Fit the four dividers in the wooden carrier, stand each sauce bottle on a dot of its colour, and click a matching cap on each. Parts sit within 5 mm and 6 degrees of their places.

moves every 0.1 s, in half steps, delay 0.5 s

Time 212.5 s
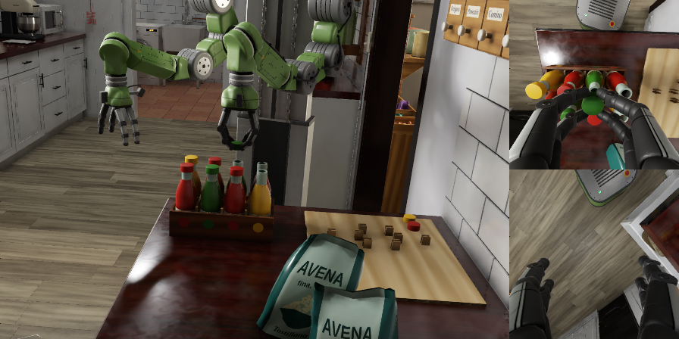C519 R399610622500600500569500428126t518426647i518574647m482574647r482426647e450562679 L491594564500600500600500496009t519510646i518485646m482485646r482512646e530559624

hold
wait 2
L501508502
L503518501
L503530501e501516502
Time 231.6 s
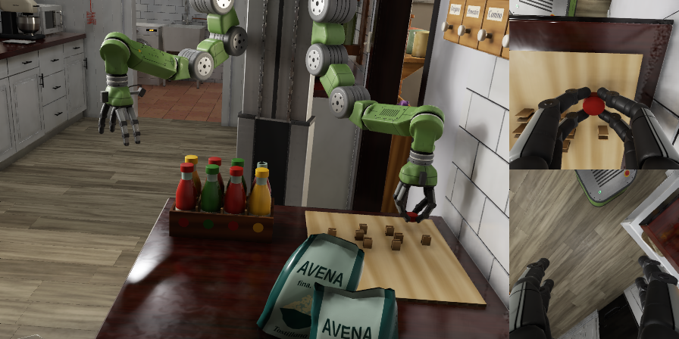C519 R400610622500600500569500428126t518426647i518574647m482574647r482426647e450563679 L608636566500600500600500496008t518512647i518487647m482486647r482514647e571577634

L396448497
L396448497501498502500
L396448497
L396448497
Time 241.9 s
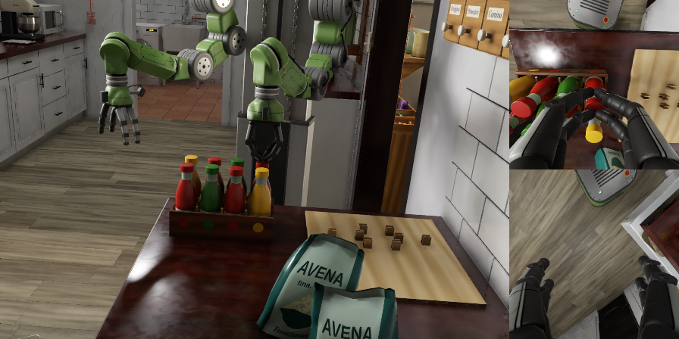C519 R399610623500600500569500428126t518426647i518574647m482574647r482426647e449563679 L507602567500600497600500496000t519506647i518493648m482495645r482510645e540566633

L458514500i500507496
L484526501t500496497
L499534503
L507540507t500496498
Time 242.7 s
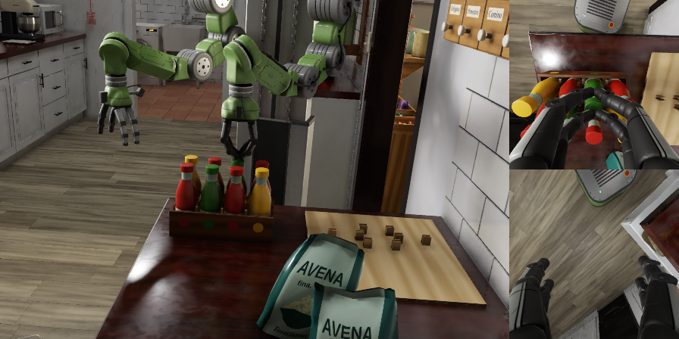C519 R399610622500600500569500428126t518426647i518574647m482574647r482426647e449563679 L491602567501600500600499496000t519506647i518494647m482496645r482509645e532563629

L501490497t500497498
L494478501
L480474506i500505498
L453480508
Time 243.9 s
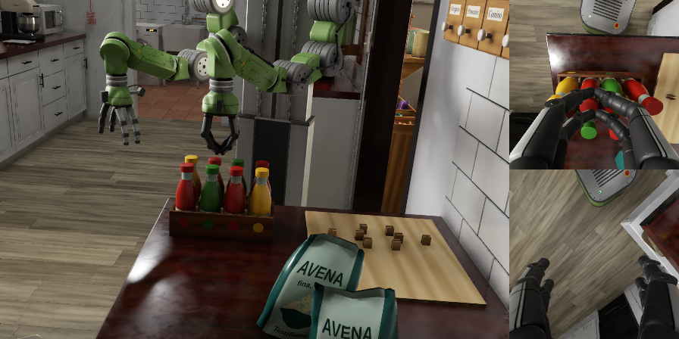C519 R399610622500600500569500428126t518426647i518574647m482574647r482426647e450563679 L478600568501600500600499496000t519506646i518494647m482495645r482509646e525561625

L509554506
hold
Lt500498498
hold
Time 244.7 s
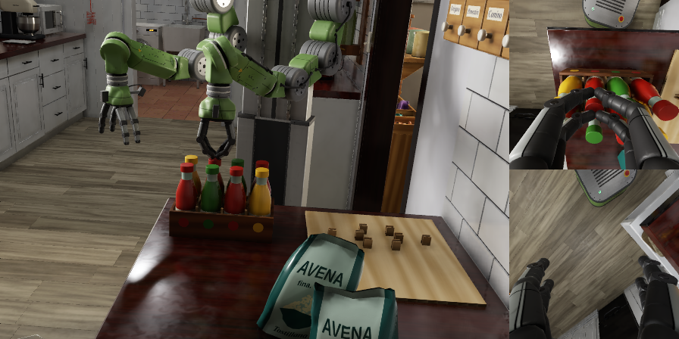C519 R400609623500600499569500428126t518426647i518574647m482574647r482426647e449563679 L476603568499600495600501496000t519506646i518494647m482495643r482510643e524565626

Re500500500 L479474504e486468492
L454480510e470470490
L432490512
L438502506
L461512501
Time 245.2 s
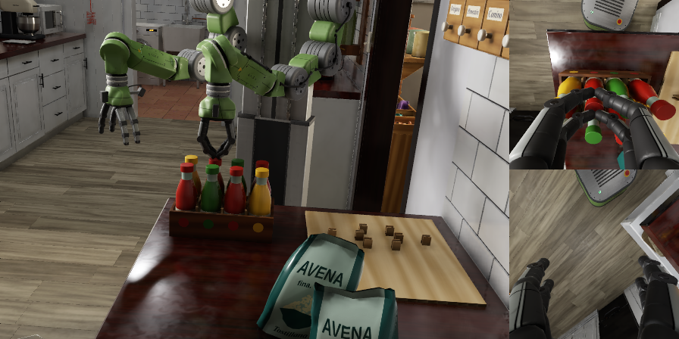C519 R399610622500600500569500428126t518426647i518574647m482574647r482426647e449563679 L476602568500600498600500496000t519507646i518494646m482495645r482509645e523563625

L486524500
L501534502
L508542505
L512556511
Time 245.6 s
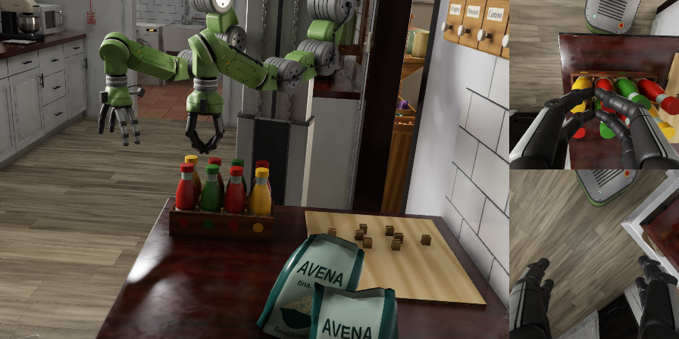C519 R399610622500600500569500428126t518426647i518574647m482574647r482426647e450563679 L467599569501600500600499496000t519507645i518494646m482495645r482509646e517558623

L511556510
L509550506
L506522501
L502492496
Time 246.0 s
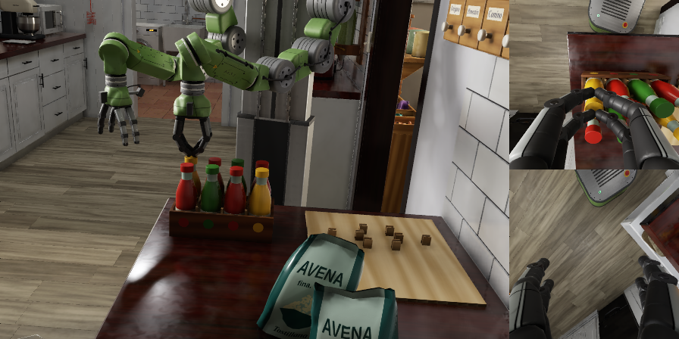C519 R399610622500600500569500428126t518426647i518574647m482574647r482426647e449563679 L461602569500600499600500496000t519507645i518494646m482496645r482509645e514558622

L504480488i500503498
L507474477
L504478453
L500488432t500504501i500497501m500499501r500500501
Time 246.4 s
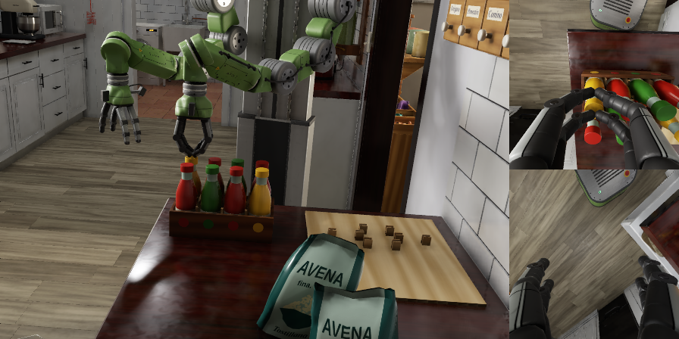C519 R400609623500600499569500428126t518426647i518574647m482574647r482426647e449563679 L461603569499600496600501496000t519507645i518494646m482495643r482509643e515560623

L497500436t500502501i500498501m500501501r500497501
L498512456i500499501m500501501
L502526480t500499500i500501500r500495500
L505534497t500498500
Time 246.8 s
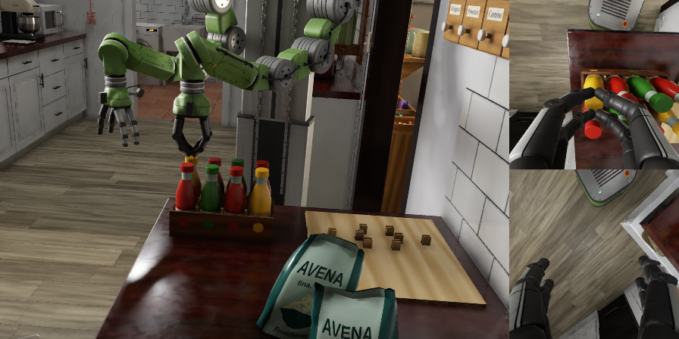C519 R399610621500600500569500428126t518426647i518574647m482574647r482426647e449563679 L461600566500600500600499496000t519507645i518494646m482495645r482509646e513557620

L510542508t500498500i500502500
L513560513t500501500i500500499r500498500
L510562508t500488493i500520489m500522489r500478489
L509554506t500474483i500538472m500540472r500461473
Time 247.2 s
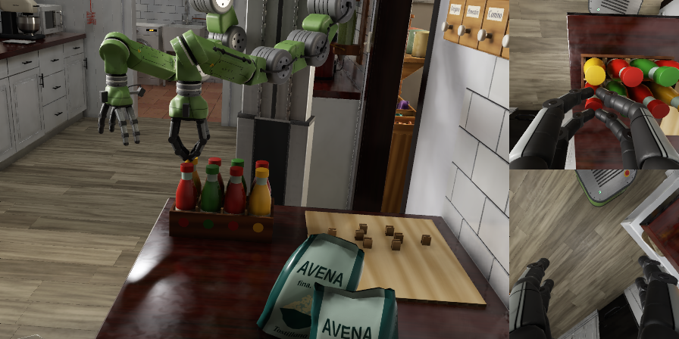C519 R399610622500600500569500428126t518426647i518574647m482574647r482426647e450563679 L460600554501600501600499496001t519509646i518492647m482494647r482509647e510550611

L506524501t500471479i500540466m500544465r500457466
L509492499t500478485i500532476m500536476r500466477
L520480502t500484490i500524484m500528484r500474484
L536474505t500491494i500515491m500519490r500482490
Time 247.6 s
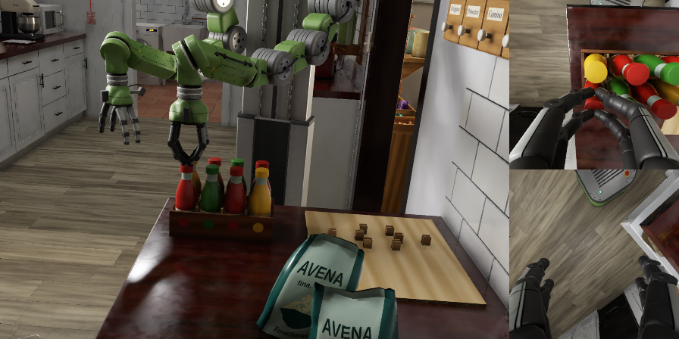C519 R400609623500600499569500428126t518426647i518574647m482574647r482426647e449563679 L460602553499600497600501496000t519508646i518493647m482494646r482508646e511552612

L561478507t500498498i500505497m500509496r500492496
L575488503t500503501i500497501m500501500r500499500
L564502500t500503500m500501499r500499499
L541514498m500501499
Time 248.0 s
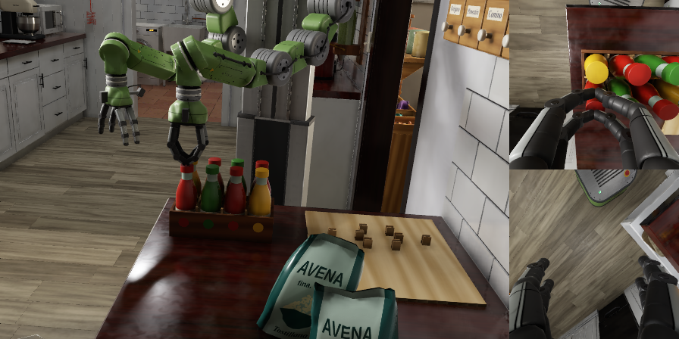C519 R399610622500600500569500428126t518426647i518574647m482574647r482426647e449564679 L460602553500600499600500496000t519505644i518496644m482496644r482505644e510552611

L519526497t500494497i500509496m500511494r500489495
L507534500t500478489i500529481m500530479r500470480
L505542504t500468478i500541463m500542461r500458462
L507554512t500474482i500535470m500536469r500463470
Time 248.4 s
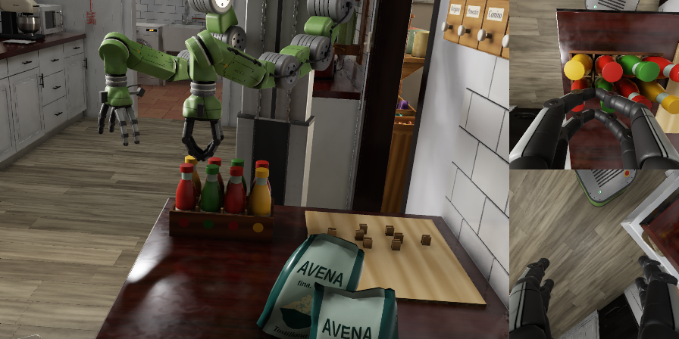C519 R399609622500600500569500428126t518426647i518574647m482574647r482426647e450563679 L471599553500600499600500496000t519508644i518495644m482495646r482507645e517554613

L509552511t500481487i500528478m500528479r500471480
L508542509t499488492i500520486m500520489r500480489
L505512504t499495497i500512494m500511497r500489497
L504482500t500502500i500502499m500502502r500499502
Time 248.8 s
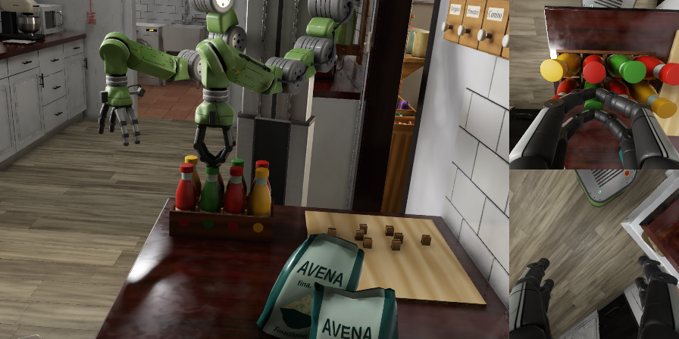C519 R399610622500600500569500428126t518426647i518574647m482574647r482426647e449563679 L476602552500600499600500496000t519507643i518496644m482496644r482506644e520557614

L514472500t500505501i500495502m500496504r500504504
L529470505t500504501
L555480508
L571488500t500487494i500519490m500520489r500480490
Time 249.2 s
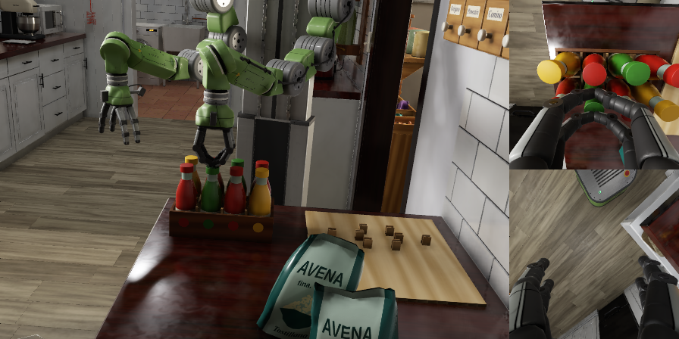C519 R400609623500600499569500428126t518426647i518574647m482574647r482426647e449563679 L476604552499600496600501496000t519506642i518496643m482496640r482505639e520559614

L562502497t500472484i500537472m500537472r500463473
Re498502497 L539514494t500469477i500541461m500542460r500458461e518502503
L519526497t500475483i500534471m500536470r500464470
L506534501t500482488i500527480m500528479r500471479
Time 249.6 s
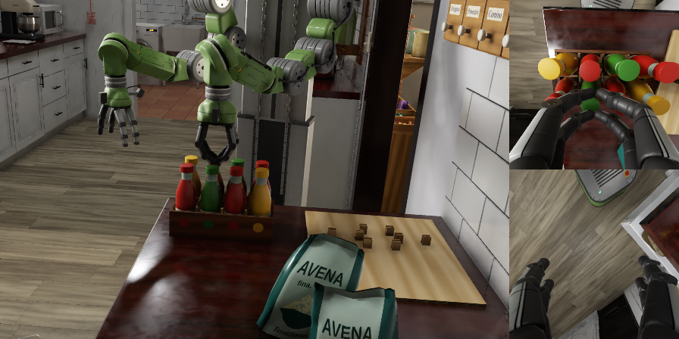C519 R399610621500600500569500428126t518426647i518574647m482574647r482426647e449563679 L479600552500600500600500496001t518511644i518493644m482493644r482509644e521557614

L504544507t500488493i500519488m500521487r500479487
L506548510t500495497i500511494m500512494r500488494
L507550512t500501500i500501500m500503501r500497501
Lt500506502i500494503m500496505r500503505
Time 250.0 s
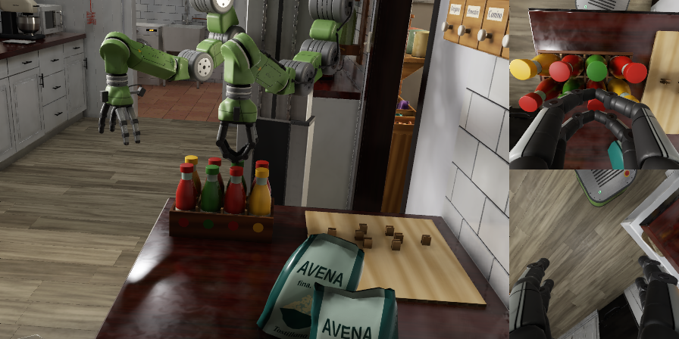C519 R400609622500600500569500428126t518426647i518574647m482574647r482426647e449563679 L491600552500600500600500496000t518506642i518497642m482496642r482505642e528559616

hold
Lm500496505
Lt500487493i500518489m500513495r500486495
Lt500472483i500537471m500529480r500470480
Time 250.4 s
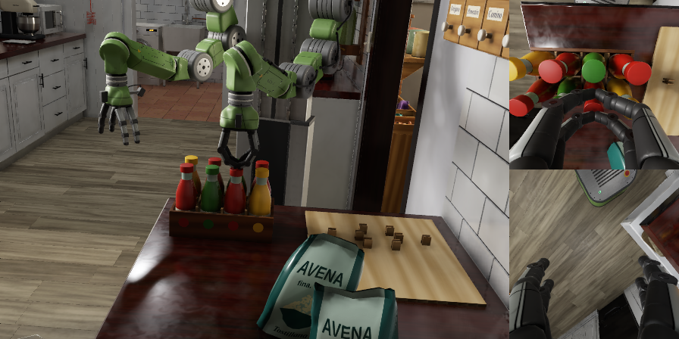C519 R399609623500600500569500428126t518426647i518574647m482574647r482426647e449563679 L491604551499600497600500496000t518507642i518496643m482497640r482506640e529561617

Lt500468477i500541461m500537468r500462469
L505530504t500476484i500533473m500531478r500468479
L501496502t500483489i500526482m500524487r500475488
L504472500t500490494i500518489m500517494r500482494
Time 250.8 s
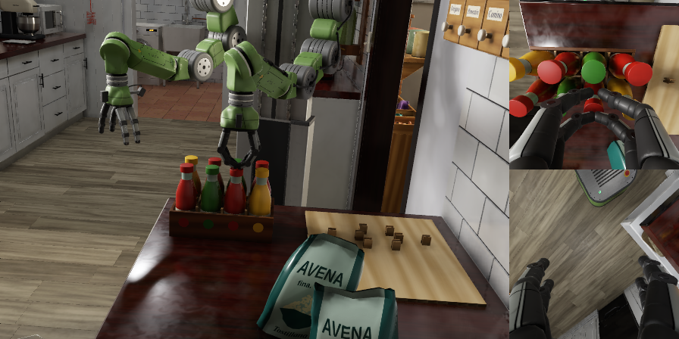C519 R399609623500600500569500428126t518426647i518574647m482574647r482426647e449564679 L491604551499600496600501496005t518513644i518491645m482496639r482507639e529562617

L517464501t500496498i500509495m500510498r500489498
L539470506t500502501i500500501m500502501r500497501
L564484507t500506502i500494503m500496503r500503503
L572494502t500505502i500494503m500497502
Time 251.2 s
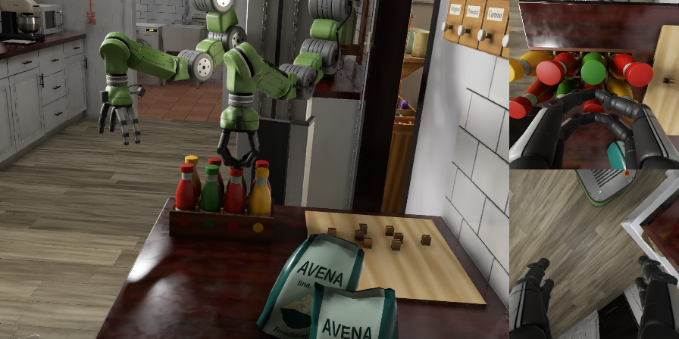C519 R399610623500600500569500428126t518426647i518574647m482574647r482426647e449564679 L491605552500600497600500496000t518506641i518497642m482497637r482506637e529562617

L557506497t500499500i500501500m500503499r500497499
L536518497t500481491i500525485m500525484r500475485
L516528499t500468480i500541466m500540466r500460467
L505538504t500470479i500539465m500540464r500459464
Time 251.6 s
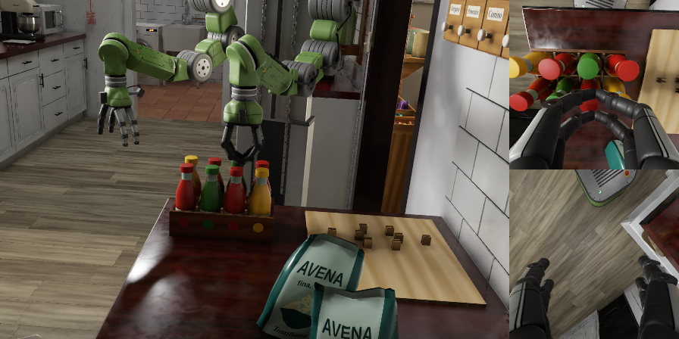C519 R399610621500600500569500428126t518426647i518574647m482574647r482426647e449564679 L493600551500600500600500496000t518508642i518496642m482495642r482507642e530559617

L503544508t500478485i500532474m500533474r500466474
L505548511t500484489i500525482m500526482r500474483
L506546510t500491494i500517489m500517491r500482491
L503532505t500497498i500508496m500509498r500491498
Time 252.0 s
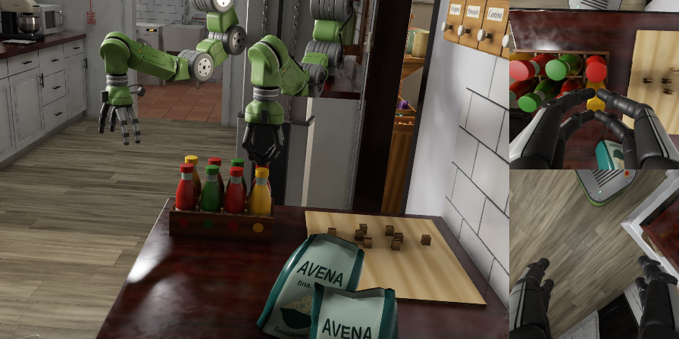C519 R400609622500600500569500428126t518426647i518574647m482574647r482426647e449563679 L506600551500600500600500496000t518508642i518496643m482495642r482506643e536561619

L500500500t500503501i500498501m500500504r500500504
L497472499t500506503i500494504m500496506r500504506
L497454499t500505502
L499450503t500491496i500512493m500513493r500487493
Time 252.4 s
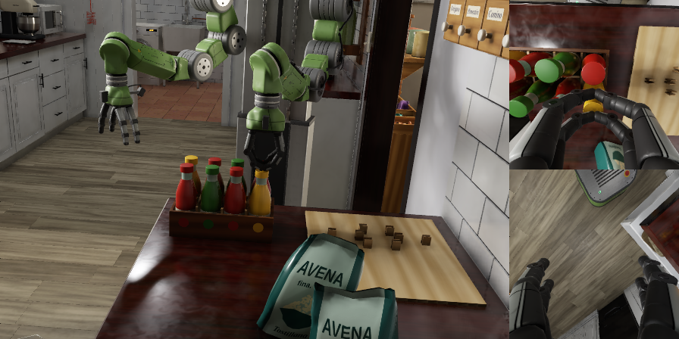C519 R399609623500600500569500428126t518426647i518574647m482574647r482426647e449563679 L507604551500600497600500496000t518506641i518496642m482497639r482506639e537564620

L503470508t500475485i500534475m500533475r500466476
Lt500467477i500542460m500542460r500458461
Lt500474482i500535470m500536468r500464469
Lt500481488i500529479m500529478r500471479
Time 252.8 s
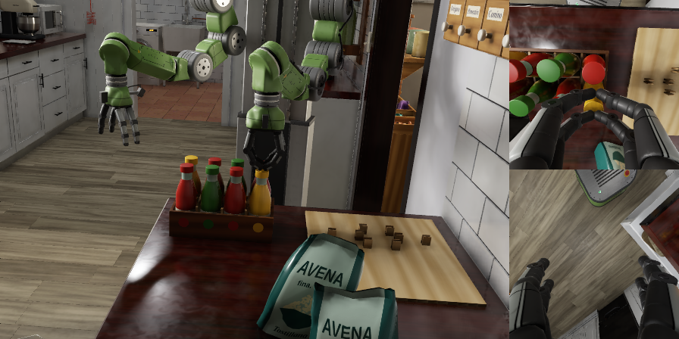C519 R399610622500600500569500428126t518426647i518574647m482574647r482426647e449564679 L507602551500600499600500496000t518510643i518494644m482494643r482508643e536562619

Lt500487492i500521486m500521486r500479486
Lt500494497i500513493m500514493r500487493
L501500502t500501500i500504499m500505499r500495499
Lt500507502i500494503m500496503r500504503
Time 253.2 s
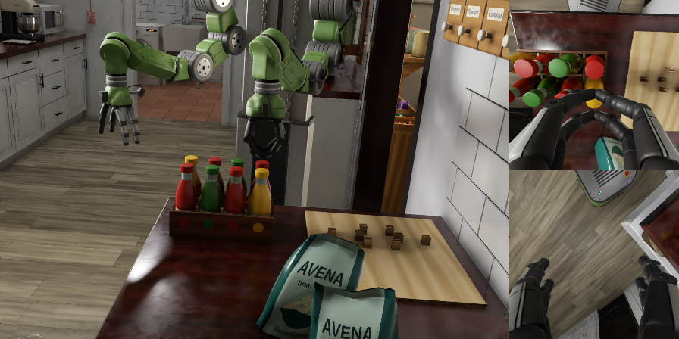C519 R399609622500600500569500428126t518426647i518574647m482574647r482426647e450563679 L507596551500600500600500496000t518506641i518497642m482496641r482505642e536558618

Li500494503
Lt500501500i500499500m500502499r500497499
Lt500482491i500524485m500525484r500475484
Lt500469481i500540467m500540467r500459467
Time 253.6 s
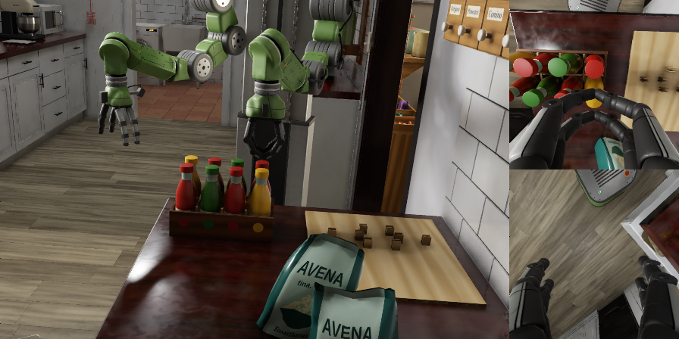C519 R399610622500600500569500428126t518426647i518574647m482574647r482426647e449564679 L506596551500600500600500496000t518507641i518496642m482496641r482506642e536558618

L501496502t500475483i500536467m500539466r500461466
L499482506t500499501i500511495m500513494r500486494
L491470513t500545512i500456513m500457512r500542512
L474462530t500571505i500429506m500430506r500569506
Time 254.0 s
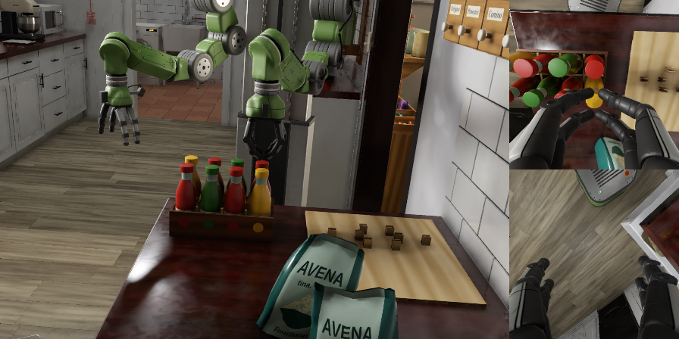C519 R399610622500600500569500428126t518426647i518574647m482574647r482426647e449564679 L506596551500600500600500496004t518512643i518492645m482493644r482509644e536558618

L455462549t500563498i500429499m500429499r500569499
L437464565t500531492i500460491m500459492r500539491
L429468571t500507497i500485495m500485495r500513495
L434472568i500496499m500497499
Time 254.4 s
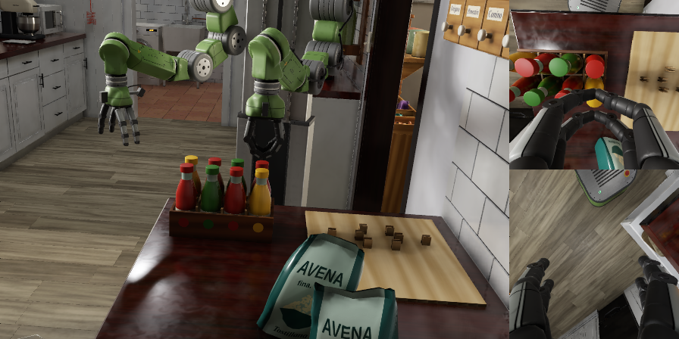C519 R399610622500600500569500428126t518426647i518574647m482574647r482426647e449564679 L506595551500600500600500496000t518507641i518497642m482496642r482506642e536557618

L445478556t500499500m500502500r500499500
L465486538t500498500i500502501
L479490523t500498500i500502500
L493496511i500502500
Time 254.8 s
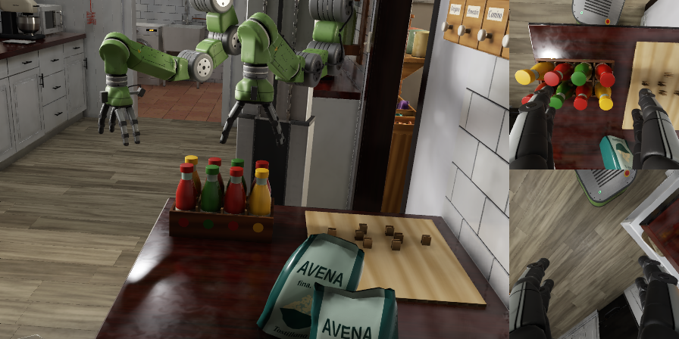C519 R399610622500600500569500428126t518426647i518574647m482574647r482426647e449564679 L497587560500600499600500496126t518577647i518427648m482426648r482574648e533552623

Lt500499500m500501500r500499500
Lm500501500
hold
hold
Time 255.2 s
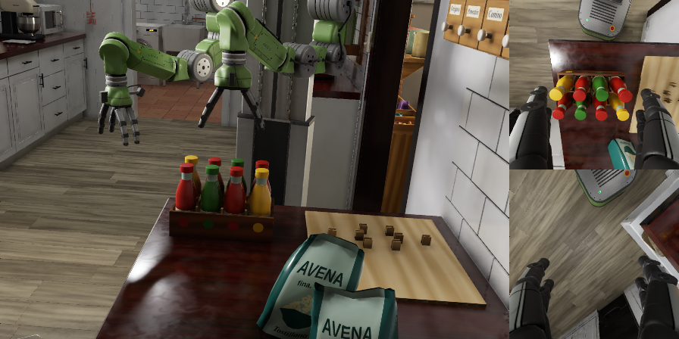C519 R399610622500600500569500428126t518426647i518574647m482574647r482426647e449564679 L486583571501600499600499496126t518577647i518423647m482424647r482576647e529548629

Lt500499500i500501500
L502498503m500501500
hold
L504498502
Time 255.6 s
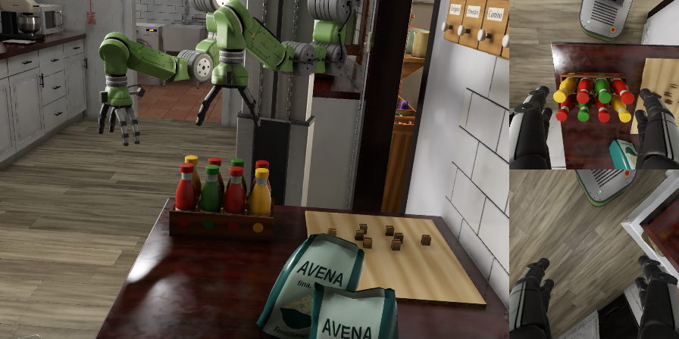C519 R399610622500600500569500428126t518426647i518574647m482574647r482426647e449564679 L484582573500600500600500496126t518575647i518425647m482425647r482575647e529547629

L504498502
hold
hold
hold
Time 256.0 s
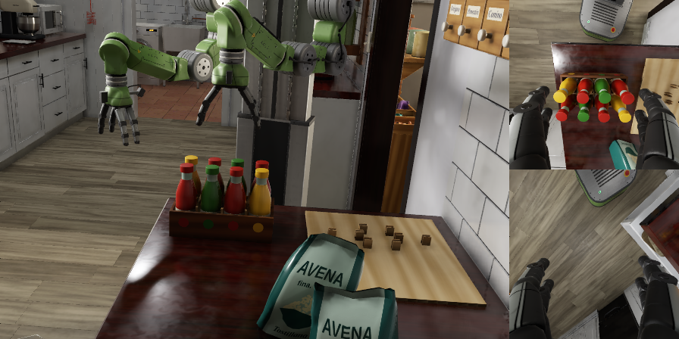C519 R399610622500600500569500428126t518426647i518574647m482574647r482426647e449564679 L484582573500600500600500496126t518574647i518426647m482426647r482574647e529547629

hold
